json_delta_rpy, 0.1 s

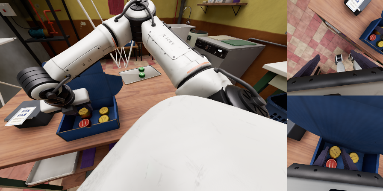R 509 -154 846, 37 -23 -90, -54 -84 0, 51. L 441 155 1001, 0 0 -100, 0 -100 0, 128. Base. Head -57 43. Camera 115 -70 1214, 40 -61 -68, -84 -54 0

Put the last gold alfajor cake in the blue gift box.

{"right": {"position": {"x": 0.4, "y": 0.2, "z": 0.3}, "grip": 0.51}}
